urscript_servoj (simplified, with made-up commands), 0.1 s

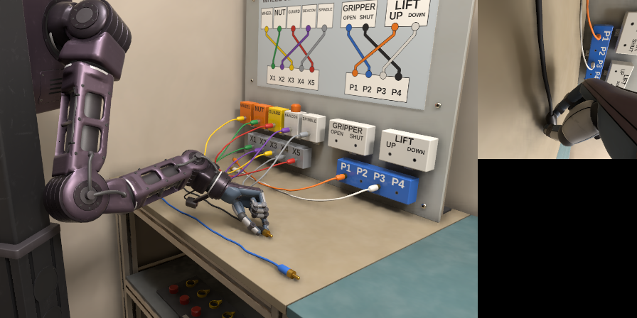R joints -32 2 31 122 -36 -65 5, 160 -464 12, -46 -60 -65, 79 -61 0, 3, tips 14 29 104, 15 51 105, 6 38 53, -8 36 47, -19 35 43. Torso joints 759. Base. Camera -652 -627 408, 93 25 -28, 26 -97 1
servoj([-0.5611, 0.0265, 0.5457, 2.1311, -0.6203, -1.1397, 0.0951])
rq_move(246)
set_thumb([0.014, 0.029, 0.104])
set_index([0.015, 0.051, 0.105])
set_middle([0.006, 0.038, 0.053])
set_ring([-0.008, 0.036, 0.047])
set_little([-0.019, 0.035, 0.043])
set_torso([0.759])
set_base([0.000, 0.000, 0.0000])

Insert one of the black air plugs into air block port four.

servoj([-0.5645, 0.1019, 0.5818, 2.1779, -0.5077, -1.2176, 0.0018])
rq_move(255)
set_thumb([0.017, 0.045, 0.098])
set_index([0.016, 0.036, 0.099])
set_ring([-0.008, 0.037, 0.047])
set_little([-0.018, 0.036, 0.042])
set_base([0.000, 0.000, 0.0001])
